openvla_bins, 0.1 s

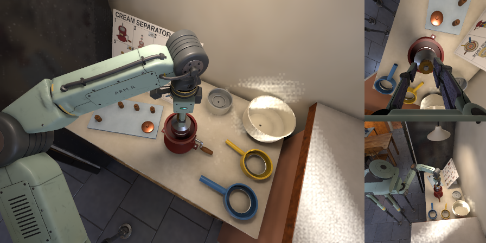R -2 -17 535, -4 44 90, -1 -90 44, 38. Base. Camera 690, 4 -44 -90

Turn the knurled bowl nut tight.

129 128 128 130 110 92 81 128 128 128
